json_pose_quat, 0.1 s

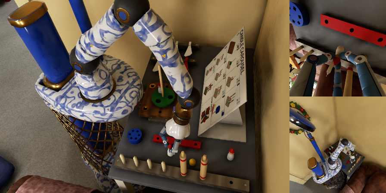R 433 -54 858, -17 -30 -94, 98 1 -18, 15, tips 0 -16 146, 12 7 146, -14 8 146. Base. Camera 685 -429 1694, -43 49 -75, 84 52 -14
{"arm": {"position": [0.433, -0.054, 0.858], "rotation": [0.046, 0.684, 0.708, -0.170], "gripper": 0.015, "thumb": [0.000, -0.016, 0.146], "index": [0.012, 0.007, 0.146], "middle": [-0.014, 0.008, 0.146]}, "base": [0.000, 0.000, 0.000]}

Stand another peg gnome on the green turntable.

{"arm": {"position": [0.427, -0.043, 0.861], "gripper": 0.000, "thumb": [0.000, -0.007, 0.141], "index": [-0.001, 0.000, 0.138], "middle": [0.000, 0.000, 0.139]}}
